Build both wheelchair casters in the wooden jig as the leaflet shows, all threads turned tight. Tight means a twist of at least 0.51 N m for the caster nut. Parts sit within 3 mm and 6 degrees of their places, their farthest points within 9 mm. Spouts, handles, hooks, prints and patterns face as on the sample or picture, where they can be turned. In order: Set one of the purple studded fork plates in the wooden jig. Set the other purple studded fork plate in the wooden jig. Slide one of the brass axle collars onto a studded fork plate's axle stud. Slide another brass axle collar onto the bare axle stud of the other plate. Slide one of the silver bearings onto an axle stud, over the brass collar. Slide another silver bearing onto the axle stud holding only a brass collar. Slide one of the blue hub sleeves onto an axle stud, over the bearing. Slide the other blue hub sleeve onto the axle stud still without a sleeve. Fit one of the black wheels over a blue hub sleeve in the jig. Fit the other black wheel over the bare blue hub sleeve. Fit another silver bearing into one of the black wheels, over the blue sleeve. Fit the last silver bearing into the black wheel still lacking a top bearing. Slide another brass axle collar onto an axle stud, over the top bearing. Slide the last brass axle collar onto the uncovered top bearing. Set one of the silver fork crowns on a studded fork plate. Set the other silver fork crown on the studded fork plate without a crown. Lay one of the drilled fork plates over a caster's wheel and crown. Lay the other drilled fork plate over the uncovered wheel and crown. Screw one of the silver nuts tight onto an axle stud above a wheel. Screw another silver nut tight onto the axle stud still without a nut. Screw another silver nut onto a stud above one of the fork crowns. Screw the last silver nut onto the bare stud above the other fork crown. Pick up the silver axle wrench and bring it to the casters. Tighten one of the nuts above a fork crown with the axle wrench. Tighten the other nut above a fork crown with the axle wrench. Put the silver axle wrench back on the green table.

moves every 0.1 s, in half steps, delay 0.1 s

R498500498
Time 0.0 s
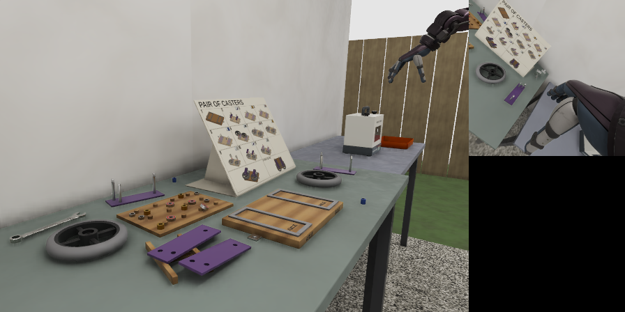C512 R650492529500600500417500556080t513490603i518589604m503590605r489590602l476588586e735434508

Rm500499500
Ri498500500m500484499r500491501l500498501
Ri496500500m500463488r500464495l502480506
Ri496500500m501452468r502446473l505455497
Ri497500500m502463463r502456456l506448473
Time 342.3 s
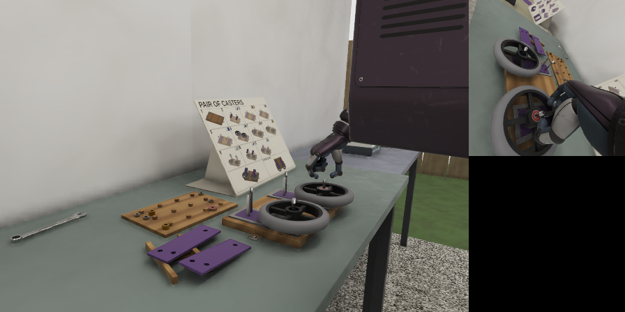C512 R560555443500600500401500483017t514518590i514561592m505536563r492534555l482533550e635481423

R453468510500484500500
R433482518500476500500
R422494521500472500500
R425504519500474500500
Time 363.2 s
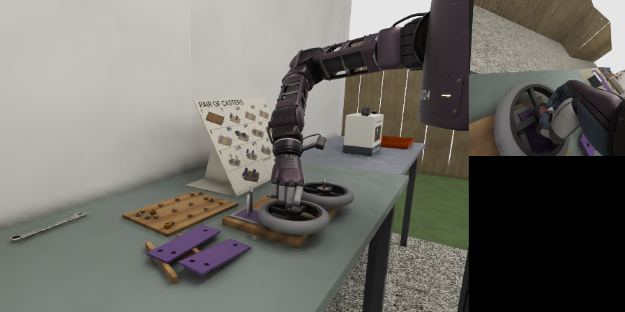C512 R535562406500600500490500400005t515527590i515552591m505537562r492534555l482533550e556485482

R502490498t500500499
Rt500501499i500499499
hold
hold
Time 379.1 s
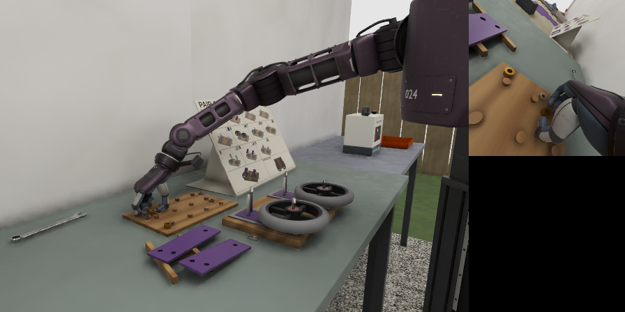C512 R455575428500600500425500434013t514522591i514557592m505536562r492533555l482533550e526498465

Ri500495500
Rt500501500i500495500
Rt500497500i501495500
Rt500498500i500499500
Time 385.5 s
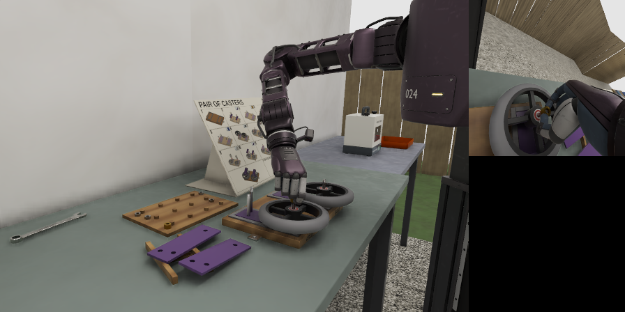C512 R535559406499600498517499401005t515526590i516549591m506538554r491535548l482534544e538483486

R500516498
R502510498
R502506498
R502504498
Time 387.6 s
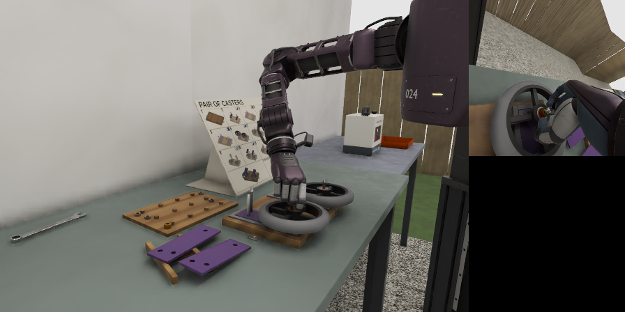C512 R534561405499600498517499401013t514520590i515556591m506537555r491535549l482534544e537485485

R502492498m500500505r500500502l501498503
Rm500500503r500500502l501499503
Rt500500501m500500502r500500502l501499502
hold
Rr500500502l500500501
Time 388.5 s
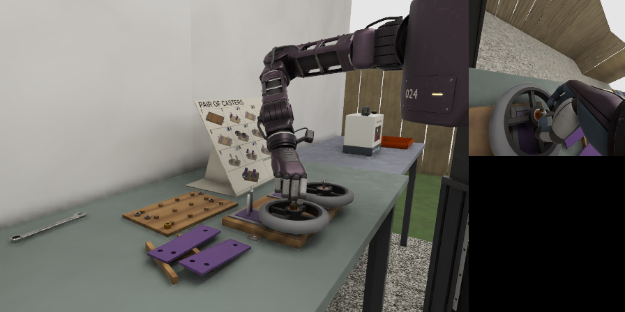C512 R535558405499600498517499401013t514522591i514557592m506536562r491534555l482532549e538483486

R494446499500502500500
R480440500500510500500
R456448500500520500500e507470509
R432468502500530498500e502478502
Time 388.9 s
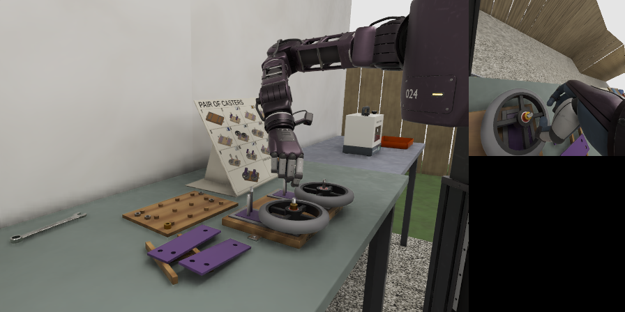C512 R530546406498600498510499401013t514521591i514557592m506536562r492534556l482532550e540477488

R410484502500540500500e493486493
R400494503500546500500
R396498503502546500500
R394500504502548500500
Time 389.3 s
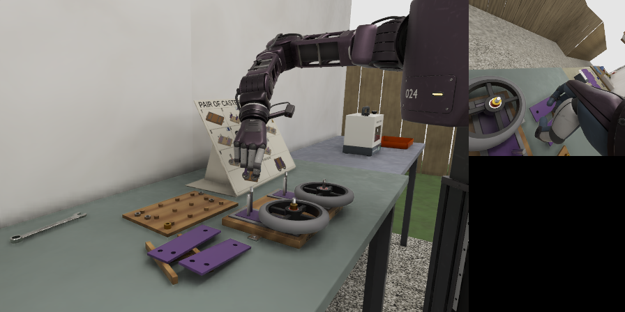C512 R510544407499600499480499402013t514521591i514557592m506536562r492533556l482532550e538475486

R392500504502548500500
R394500504500548500500e473496470
R394500505500548502500
R394498504500548502500
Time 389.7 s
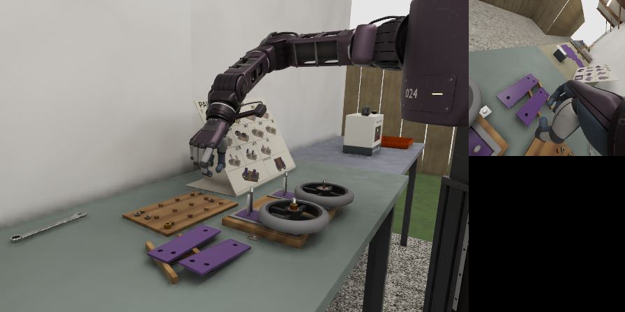C512 R491544408500600499452500412013t514521591i514557592m506536562r492533556l482532550e534475482

R402508505502544502500
R416520504502538502500
R438544502500530500500
R464568501500518500500e481536468
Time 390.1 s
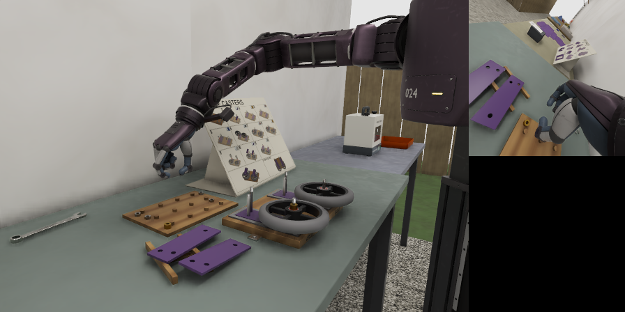C512 R471547409500600500428500430013t514521591i514557592m506536562r492533556l482532550e528477474

R484582499500508502500e485542471
R496578500e492540479
R502554500
R504526500
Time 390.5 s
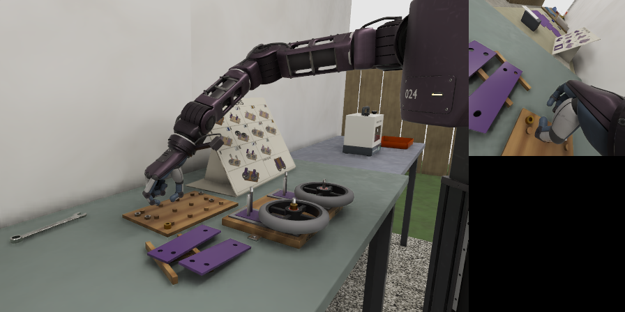C512 R468562409500600500424500435013t514521591i514558592m506536562r492533556l482532550e525485468

hold
hold
R502502498
R502510498502500500500
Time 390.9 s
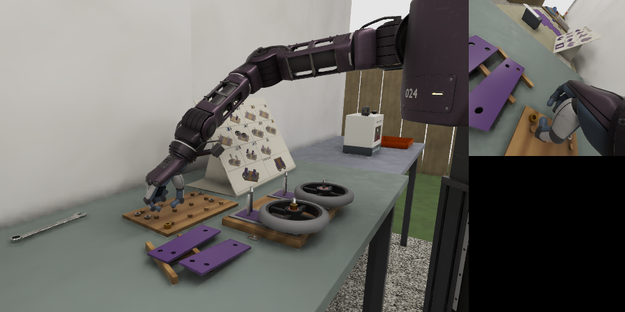C512 R468564409500600500424500435013t514521591i514558592m506536562r492533556l482532550e525487467

R502522498
R502532498
R502536498
R502534500
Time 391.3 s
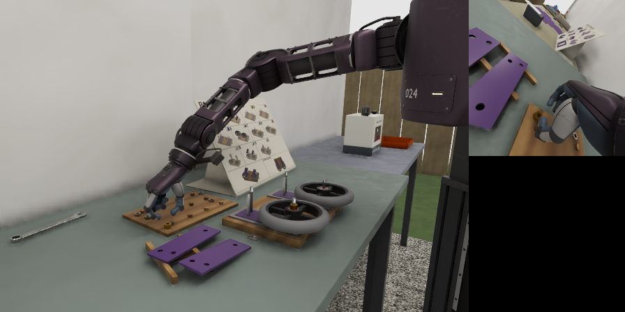C512 R468569409500600501424500435013t514521591i514558592m506536562r492533556l482532550e524489465

R504526498
R504516500
R502508500
Rt501499501
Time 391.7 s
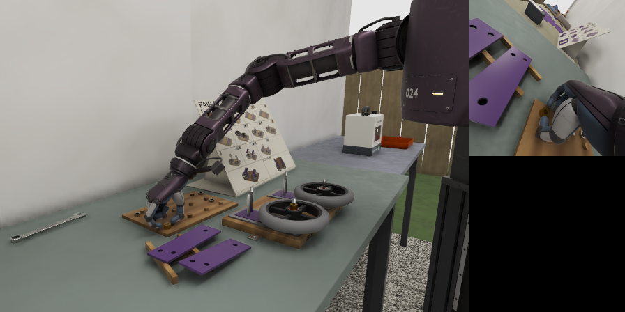C512 R468573409500600500424500435012t513522590i514558592m506536562r492533556l482532550e524493464

Rt501498501
hold
Rt501498502
R502506500t501503502i501495500
hold
Rt501504501i501495500
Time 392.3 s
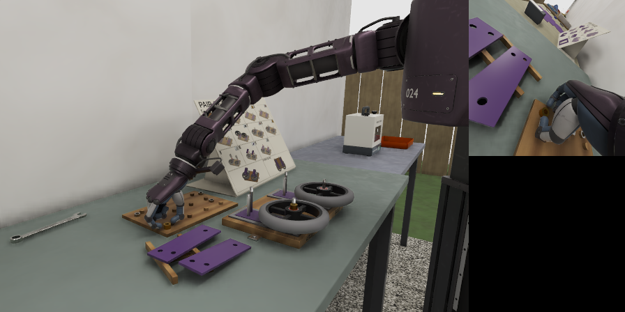C512 R468574409500600501424500435010t514523589i515555592m506536562r492533556l482532550e524493464

Ri501495500
Ri500495500
Rt500497502i500495500
Rt501498501i500499499
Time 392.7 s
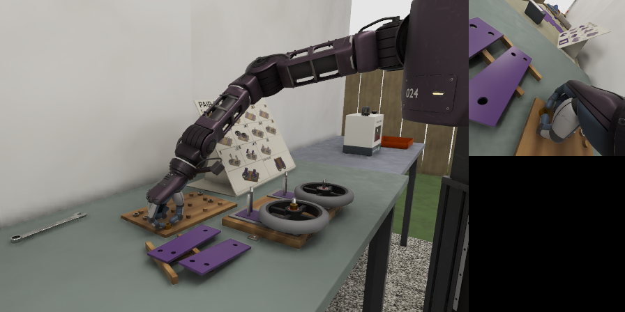C512 R468574409500600501424500435004t514526589i515550592m506536562r492533556l482532550e524493464

Rt501501501i501497498m500500499r500500498l500501499
Rt501502500m500500497l501500498
Rt501503500i501496498r500500497
Rm500500497l501500498
Rm500500497r500500498l501500498
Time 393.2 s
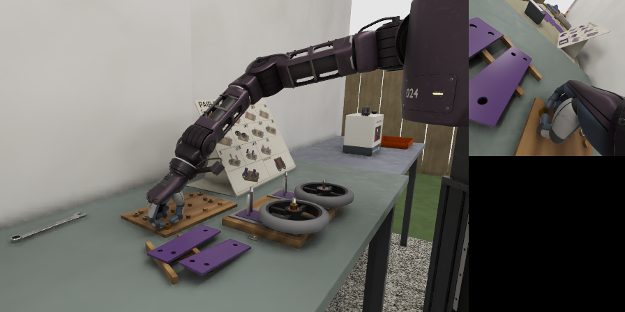C512 R468574409500600501424500435004t514526589i516550592m506536559r492533553l482533548e524493464

Rr500500498
Rm500500497r500500498l500500498
R502504500
R502500498r500501498
R502492498m500501499l500501499
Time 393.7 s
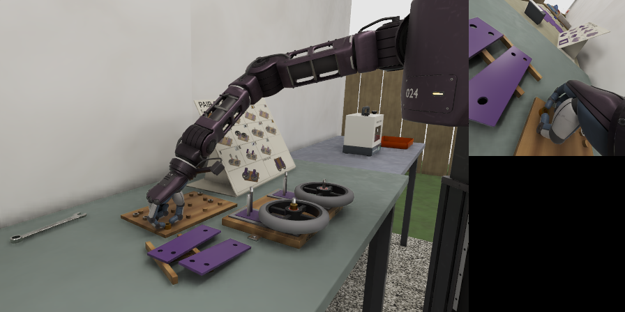C512 R468574409500600501424500435004t514527589i516550592m506536555r492533550l482533546e524493464

R502484498
R504468498500498500500
R510452497
R515434493500494500500t500503499r500501499l500501499
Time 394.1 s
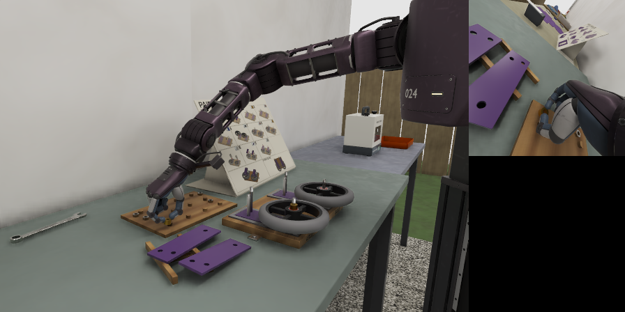C512 R468569409500600501425500434004t515526590i516549591m506537555r492534549l482534545e524491465

R519420490500492500500e504448522
R523410488500490500500
R527408488500490500500
R537418483500486500500
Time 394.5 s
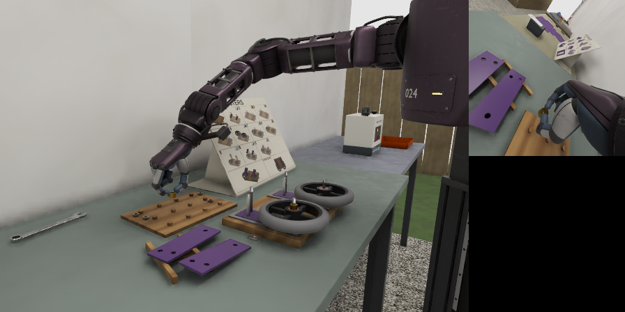C512 R472553407499600500429500430004t515526590i516549591m506537554r492535549l482535544e526481470

R546432478500480498500
R560456471500472498500
R575478463500466500500
R583496460500464500500e505490506
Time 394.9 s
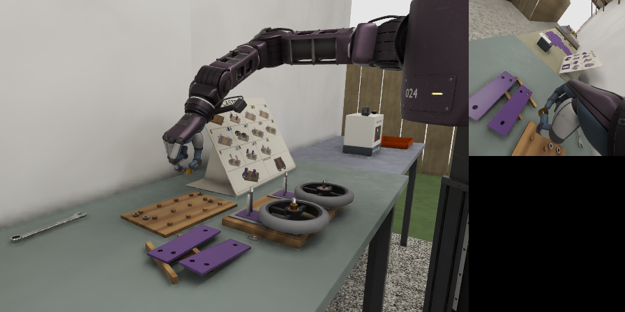C512 R482541402500600500441500419004t515526590i516549591m506537554r492535549l482535544e528474474

R585506460500462498500
R575512465500466498500
R560516473500474500500t500504498i500497499
R533512485500486500500
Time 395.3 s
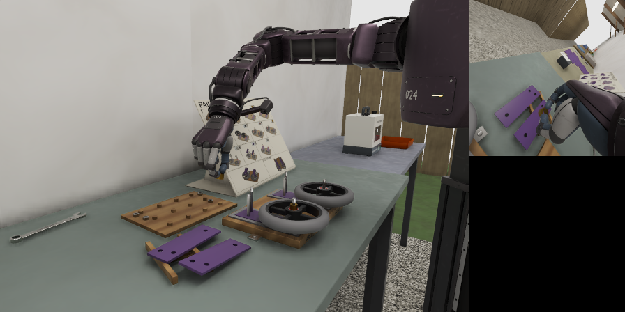C512 R499543395499600500464500407004t515526590i516549591m506537554r492535549l482535544e528474474

R513504493
Rt500505498i500495499
hold
hold
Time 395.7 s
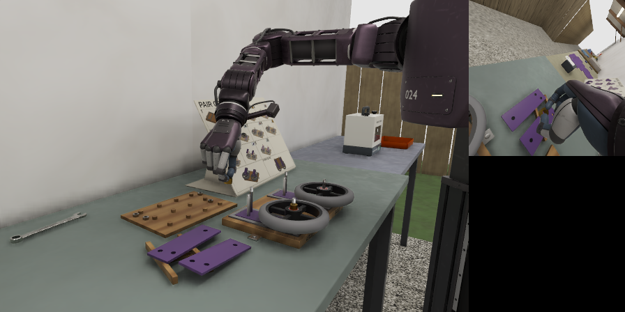C512 R501543394500600500466500406004t514526590i515549593m506537554r492535549l482535544e528474474

B498497497
B492489490
B483479480
B474468470
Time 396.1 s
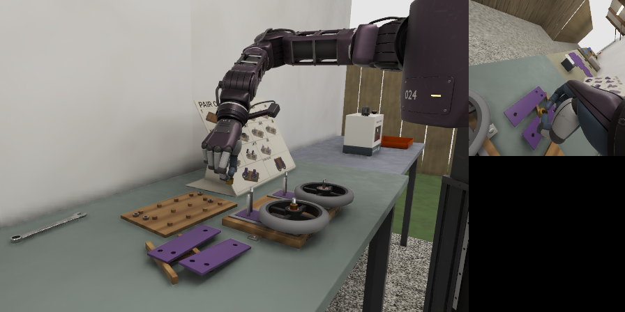C512 R502544399500600501464501407004t514527590i515549593m506537554r492535549l482535544e530474477

B468460462
B464456458
B462454456
B463456458
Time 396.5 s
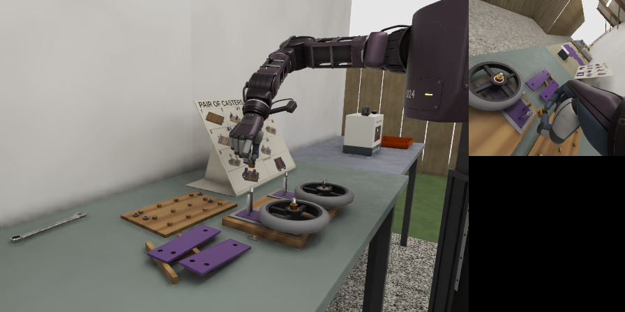C512 R516543433500600500453500411004t514527590i515549593m506537554r492535549l482535544e551474504

B467461462
B474468469
B483478478
B491488489
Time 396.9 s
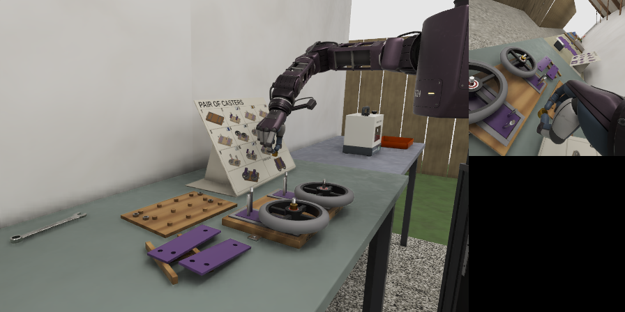C512 R533543463499600500444500417004t514527590i515549593m506537554r492535549l482535544e578474533

hold
hold
hold
hold
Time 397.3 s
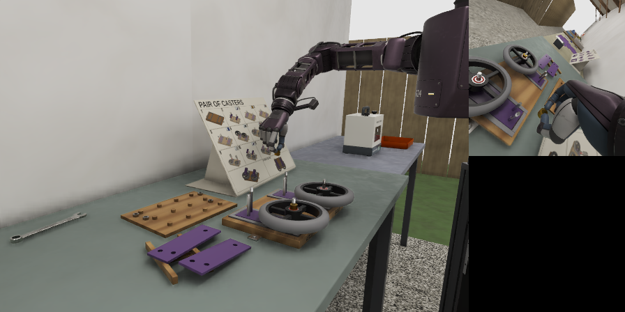C512 R532543463500600500443500418004t514527590i515549593m506537554r492535549l482535544e579474534

hold
hold
hold
R502500496
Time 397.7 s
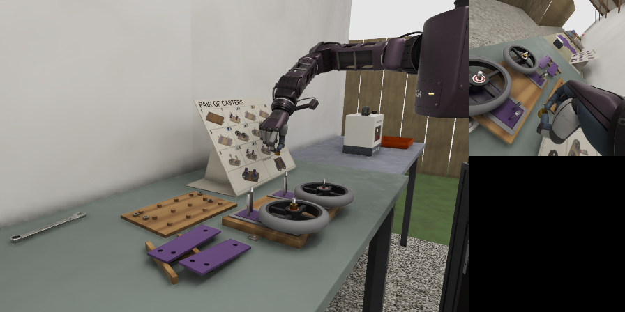C512 R533543464500600500443500418004t514527590i515549593m506537554r492535549l482535544e580474534

R509502491500496500500
R522504482500490500500
R539508468500480500500
R552512455500472500500
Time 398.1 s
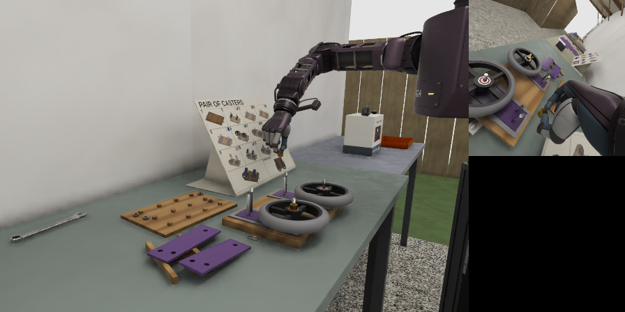C512 R536544462500600500447500415004t514527590i515549593m506537554r492535549l482535544e580475534

R563516446500466500500
R569518442500462500500
R571518441500462500500
R569516442500464498500e471510468
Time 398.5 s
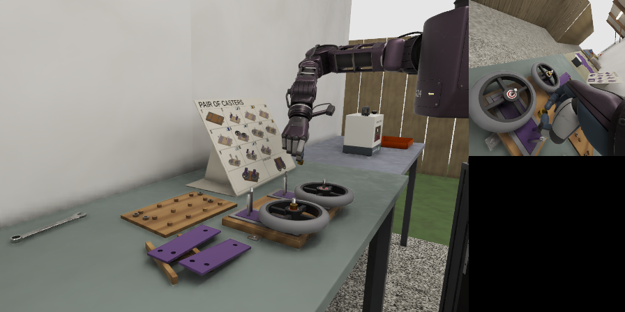C512 R548547451500600500470500405004t514527590i515549593m506537554r492535549l482535544e576477531

R560514450500468498500e473506470
R549512461500474500500e477504472
R528506477500486500500e489504487
R511502491e495500494
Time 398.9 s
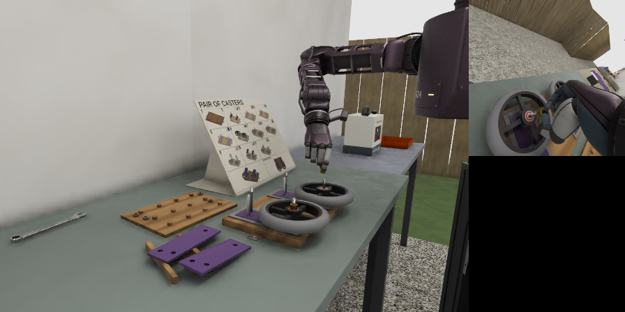C512 R560550442500600500490500400004t514527590i515549593m506537554r492535549l482535544e571479525

hold
R500500498
R500498498500500500500
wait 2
R502504498
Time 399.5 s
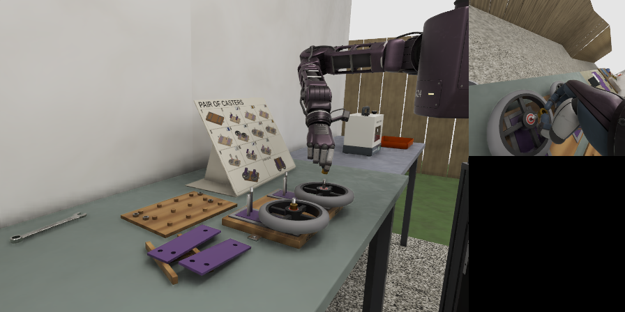C512 R560550442500600500491500400004t514527590i515549593m506537554r492535549l482535544e570479524

R500508498
R500512496
R500514496
R502516496t500504498i501495497
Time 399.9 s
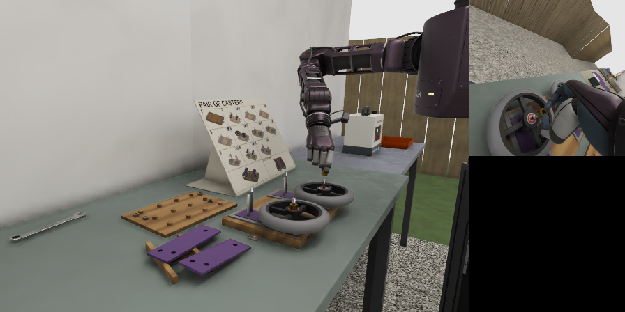C512 R560552441500600500491500400004t514527590i515549593m506537554r492535549l482535544e570480524

R502516498
R502512498
R500508498
R500506498
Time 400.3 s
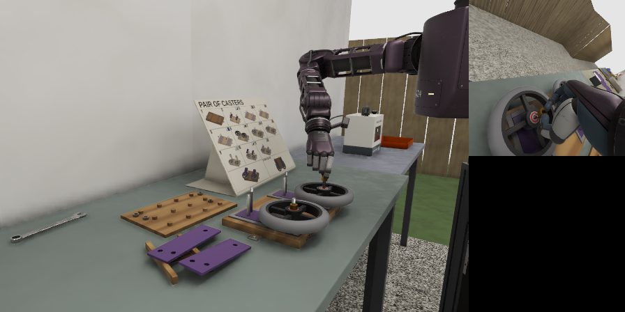C512 R560555441500600500491500400004t514527590i515549593m506537554r492535549l482535544e570482523

hold
R502502498
hold
hold
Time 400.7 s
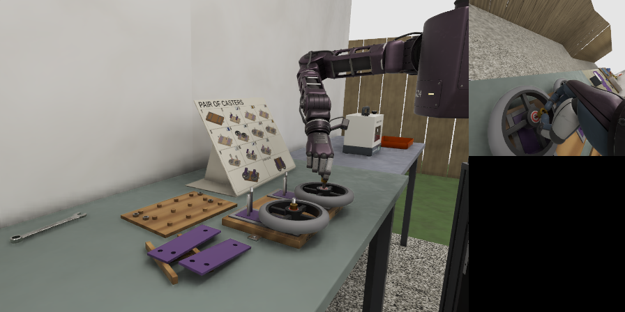C512 R560556441500600500491500400004t514527590i515549593m506537554r492535549l482535544e570483523

hold
R502504498t501502499i501497498
R502508498m500500501r500500501l500499501
R500512498t500502499m500500502
R502516498r500500502l501499502
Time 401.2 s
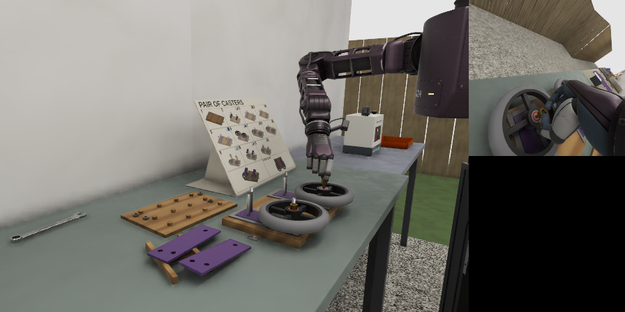C512 R560557441500600500491500400004t514526590i515549592m506537555r492535549l482535544e570483523

R502518498
R502516498
R502512498
hold
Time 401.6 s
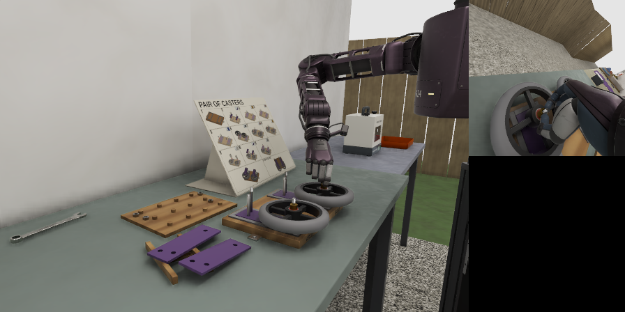C512 R560560441500600500491500400004t514526590i516548592m506537556r492535551l482534546e570486523

hold
hold
Ri500498500
Rt500501500i500499500
Rt500498500i500502500
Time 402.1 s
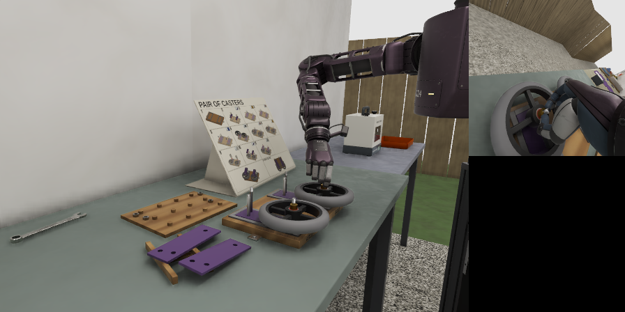C512 R560560441500600500491500400004t513526590i516549592m506537556r492535551l482534546e570486523

Rt500496500i500504500
Rt500493500i499509500m500500501r500500501l500500501
Rm500499503r500499502
Rt501499501i499505500m500499504r500499503l500499503
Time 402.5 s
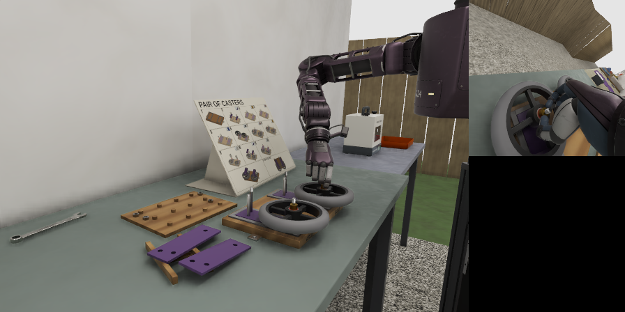C512 R560561441500600500491500400010t513522590i515553592m506537557r492535551l482534546e570487523

Rm500500504r500499503
hold
Rt500501500m500500502r500500502l500500501
R500496498l500500501
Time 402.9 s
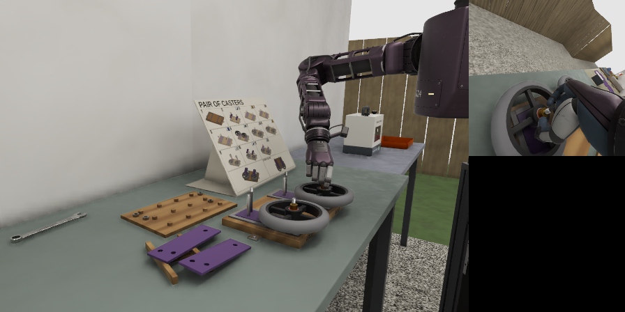C512 R560561441500600500491500400013t514521591i515558592m506537561r492534554l482532549e570487523

R500492498
R502490498
R502488498
R500490498
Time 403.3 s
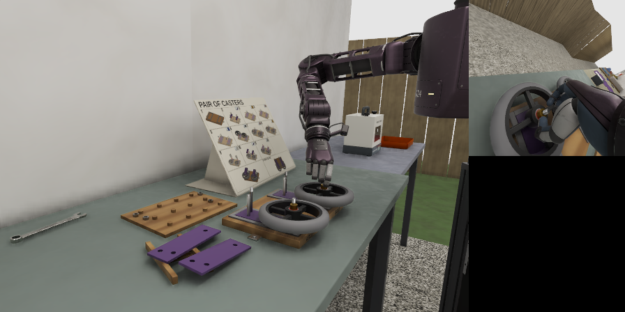C512 R560559441500600500491500400013t514521591i514558592m506536562r492534555l482532550e570485523

R500494498
hold
hold
R502492500t499492501i499508500
R498484500
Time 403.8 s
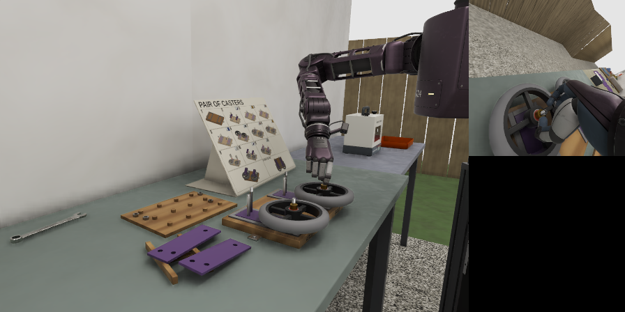C512 R560558441500600500491500400013t514521591i514558592m506536562r492534555l482532550e570485523

R487476509500498500500t499493500i499506500
R470472519500494500500
R445474537502492500500
R428478553502492500500
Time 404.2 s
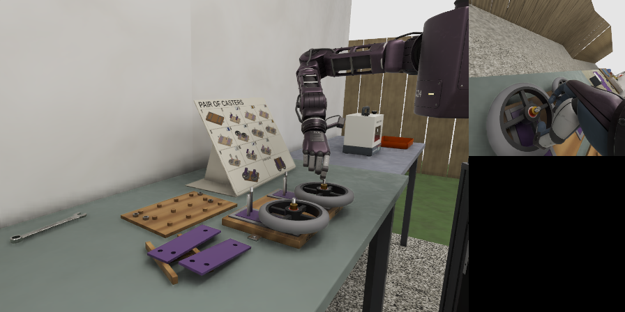C512 R555553445500600500494500400024t513513591i513565592m506536562r492534555l482532550e570477524

R434478570500496500500
R457478582498504500500
R481476596500514500500
R497474605500520500500
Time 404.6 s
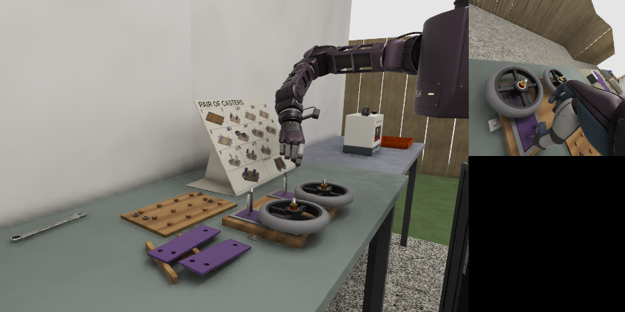C512 R544549458500600500495500400025t513513591i513565592m506536562r492534555l482532550e576478531

R508472608500524500500
R508472608502524500500
R508472608502524500500
R508472608502524500500
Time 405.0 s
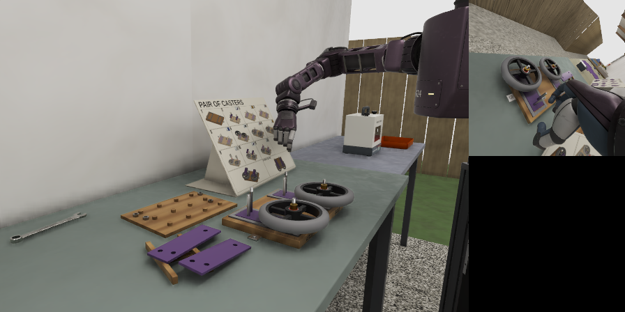C512 R544544480500600500479500402025t513513591i513565592m506536562r492534555l482532550e593477544

R508472610502524500500
R508472610500524500500
R508472610500524500500
R508474610502526500500
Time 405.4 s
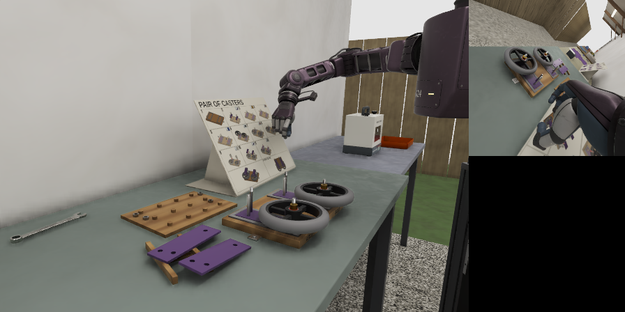C512 R546538503500600500462500407025t513513591i513565592m506536562r492534555l482532550e610477551

R506474608502526500500
R506472610502526500500
R508474610500526500500
R510474610500530500500
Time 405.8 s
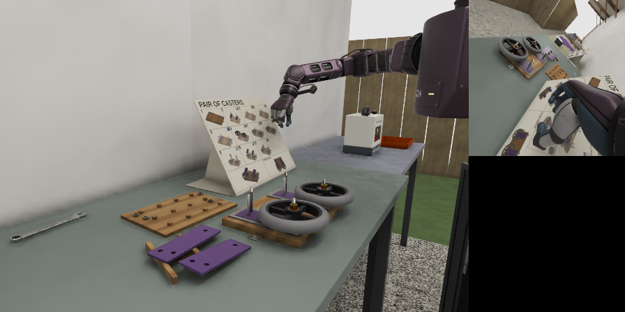C512 R547532529500600500444500417025t513513591i513565592m506536562r492534555l482532550e624478554

R512476609502534500500
R514478609502536500500
R514480609502536500500
R514480609502536498500
